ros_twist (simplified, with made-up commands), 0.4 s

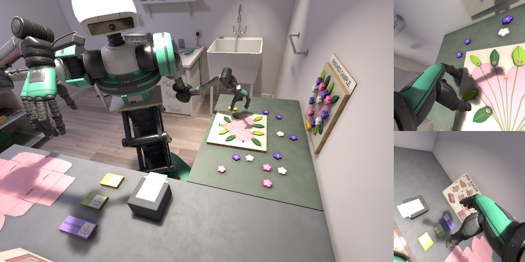R 487 -97 390, 0 0 -100, 100 0 0, 96, tips 15 -12 123, 21 106 124, 4 106 125, -13 107 122, -28 104 102. L 142 564 78, 2 -10 -100, 17 -98 10, 80, tips 15 2 125, 23 -92 126, 6 -95 125, -10 -40 66, -22 -39 60. Base. Camera 961 198 667, -75 10 -65, 19 98 -7

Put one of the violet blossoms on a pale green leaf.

right_twist: {linear: {x: 0.000, y: 0.000, z: 0.000}, angular: {x: 0.00, y: 0.00, z: 0.00}}
right_gripper: {position: 0.096}
right_thumb: {thumb_x: 0.000, thumb_y: 0.000, thumb_z: 0.000}
right_index: {index_x: 0.000, index_y: 0.000, index_z: 0.000}
right_middle: {middle_x: 0.000, middle_y: 0.000, middle_z: 0.000}
right_ring: {ring_x: 0.000, ring_y: 0.000, ring_z: 0.000}
right_little: {little_x: 0.000, little_y: 0.000, little_z: 0.000}
left_twist: {linear: {x: -0.007, y: 0.185, z: -0.001}, angular: {x: 0.08, y: -0.01, z: -0.64}}
left_gripper: {position: 0.049}
left_thumb: {thumb_x: 0.000, thumb_y: -0.035, thumb_z: 0.001}
left_index: {index_x: 0.000, index_y: 0.036, index_z: 0.000}
left_middle: {middle_x: 0.000, middle_y: 0.037, middle_z: 0.000}
left_ring: {ring_x: 0.000, ring_y: 0.000, ring_z: 0.000}
left_little: {little_x: 0.000, little_y: 0.000, little_z: 0.000}
cmd_vel: {linear: {x: 0.000, y: 0.000}, angular: {z: 0.000}}
